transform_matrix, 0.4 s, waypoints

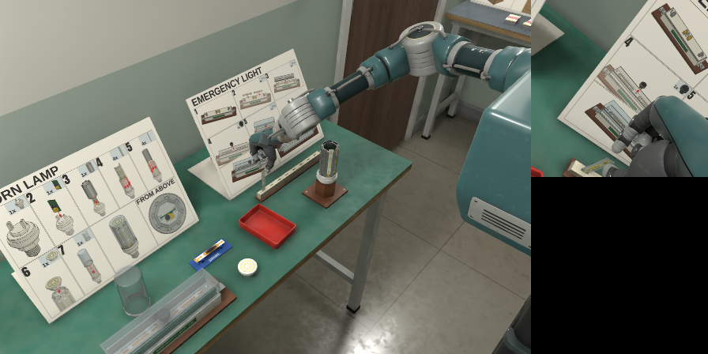R 619 15 112, 0 1 -100, 100 1 0, 5, tips 15 32 124, 16 61 125, 6 44 74, -10 40 66, -21 39 60. Base. Camera -29 674 874, 53 -54 -66, -72 -70 0
matrix: -0.015 1.000 -0.003 0.619 1.000 0.015 0.010 0.015 0.010 -0.003 -1.000 0.112; gripper: 0.005; thumb: 0.015 0.032 0.124; index: 0.016 0.061 0.125; middle: 0.006 0.044 0.074; ring: -0.010 0.040 0.066; little: -0.021 0.039 0.060
base: 0.000 0.000 0.000

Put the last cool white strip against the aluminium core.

matrix: -0.005 1.000 0.002 0.619 1.000 0.005 0.006 0.015 0.006 0.002 -1.000 0.096; index: 0.016 0.062 0.125; little: -0.022 0.039 0.059
base: 0.000 0.000 -0.001
